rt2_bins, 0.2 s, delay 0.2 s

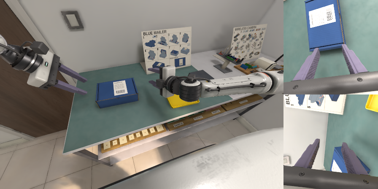R 538 -200 997, 91 14 -40, -41 2 -91, 60. L 535 143 1017, 20 -45 -87, -97 5 -24, 60. Base. Head -17 49. Camera 145 -23 1325, 63 -20 -75, -30 -95 0

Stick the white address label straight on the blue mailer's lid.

0 128 128 128 128 128 128 136 128 128 128 128 128 128 135 128 128 128 128 128
